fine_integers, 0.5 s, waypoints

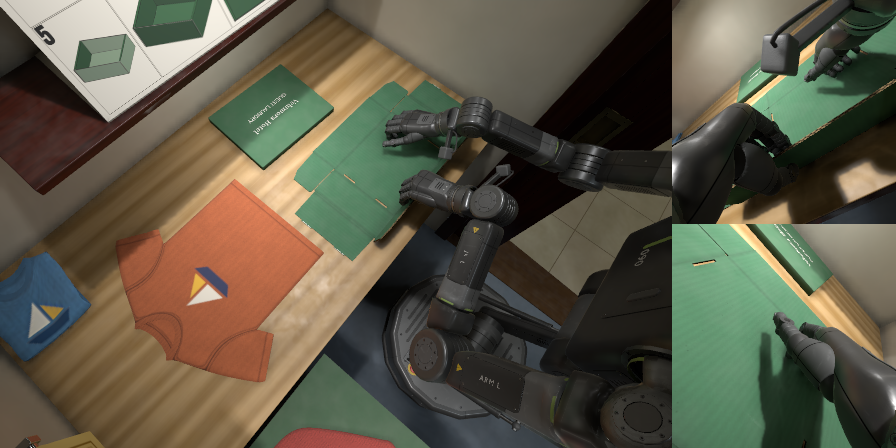R 543 -173 -2, 6 1 -100, 97 21 6, 0, tips 64 96 79, 23 81 105, 5 84 109, -14 78 106, -31 69 91. L 429 -36 58, 19 0 -98, -98 0 -19, 10, tips 16 -32 124, 21 -57 126, 4 -56 126, -12 -56 122, -28 -59 109. Base. Camera 368 413 857, 19 -31 -93, -76 -64 6
54330,-17272,-198,19408,24111,706,0,6426,9592,7936,2289,8061,10487,485,8379,10947,-1351,7819,10579,-3149,6894,9131,42896,-3581,5834,-21230,21155,-2027,956,1553,-3200,12411,2068,-5661,12559,428,-5650,12553,-1243,-5567,12197,-2773,-5893,10931,0,0,0

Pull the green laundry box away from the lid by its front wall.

53532,-17342,-2383,19680,24486,28,0,6434,9585,7939,2286,8079,10463,537,8816,11760,-1353,7886,10611,-3195,6948,9129,42986,-3611,5772,-21235,21163,-2009,0,1532,-4055,12380,2073,-4870,12530,428,-5151,12554,-1247,-4888,12158,-2784,-5096,10935,-4,0,0
